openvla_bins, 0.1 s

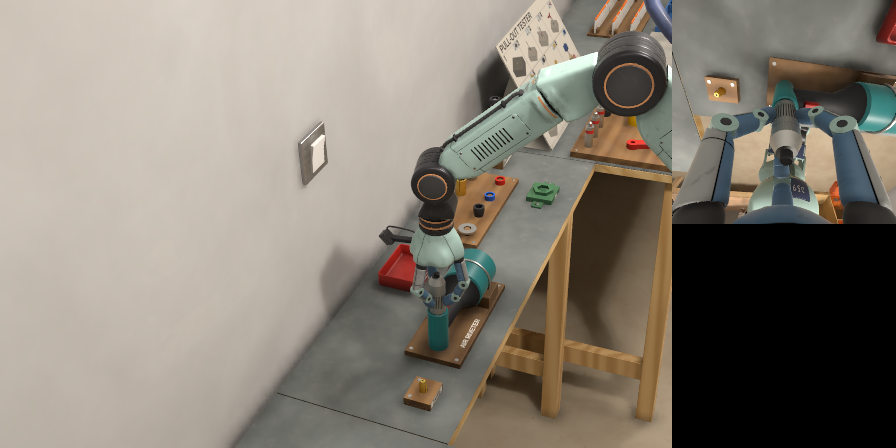R 183 129 1680, 7 83 55, 75 -41 52, 23, tips 0 -18 146, 16 14 146, -18 5 145. Base. Camera 1983, -8 -84 -54

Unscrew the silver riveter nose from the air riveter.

128 128 128 125 92 104 16 128 128 128 129 128 129 127 129 129 128 128 128
